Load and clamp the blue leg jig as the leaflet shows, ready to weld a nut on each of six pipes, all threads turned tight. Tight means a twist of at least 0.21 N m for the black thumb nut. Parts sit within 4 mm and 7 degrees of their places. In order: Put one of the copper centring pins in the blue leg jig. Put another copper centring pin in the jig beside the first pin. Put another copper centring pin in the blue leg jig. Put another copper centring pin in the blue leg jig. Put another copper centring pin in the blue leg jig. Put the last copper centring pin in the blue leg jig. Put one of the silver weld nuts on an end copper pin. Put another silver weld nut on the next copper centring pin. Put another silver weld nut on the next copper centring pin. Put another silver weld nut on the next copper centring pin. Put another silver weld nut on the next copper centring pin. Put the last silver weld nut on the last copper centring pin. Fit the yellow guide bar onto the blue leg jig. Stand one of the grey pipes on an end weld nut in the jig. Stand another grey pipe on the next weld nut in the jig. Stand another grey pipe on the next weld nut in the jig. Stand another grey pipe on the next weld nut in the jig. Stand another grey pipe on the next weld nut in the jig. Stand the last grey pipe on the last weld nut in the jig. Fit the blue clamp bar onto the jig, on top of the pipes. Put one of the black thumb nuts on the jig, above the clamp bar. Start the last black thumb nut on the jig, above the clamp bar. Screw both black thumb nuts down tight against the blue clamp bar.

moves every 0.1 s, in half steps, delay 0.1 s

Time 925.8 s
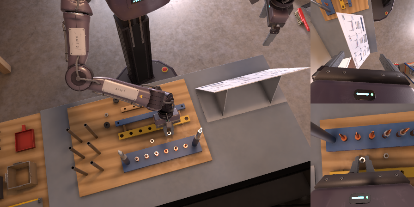C566 R503790333511590459403500474018e421704364 L586689400500600500505500600110e577612475

R482448421500524500500
R485464419500524500500
R487480432500520500500
R491500462
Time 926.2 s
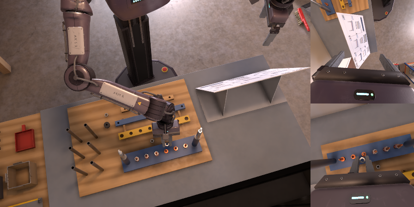C566 R500782316504591458400500491018e424700362 L586690400500600500505500600110e577612475

R497514489
R498514501
R497504503
R497500503500502500500
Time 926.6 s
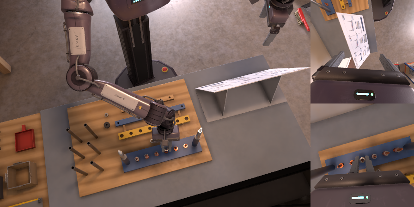C566 R500785315503591458400500492018e425701362 L586689400500600500505500600110e577612476

hold
R499500502500500500500
hold
hold
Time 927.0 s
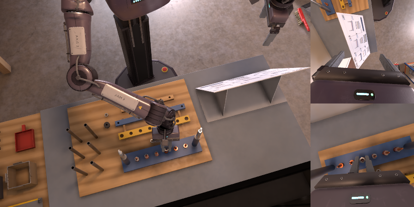C566 R500785315503591458400500493018e425701362 L586690400500600500505500600110e577612475

R498500501
R496504501
R498508501
R498508501
R498508501
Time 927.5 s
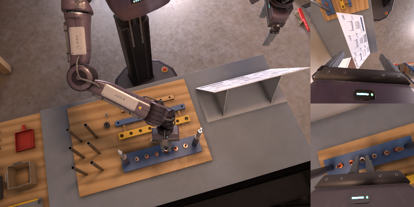C566 R500786315503591458400500493018e425701362 L586689400500600500505500600110e577612475

R498508501
R498508501
R498508501
R498508501
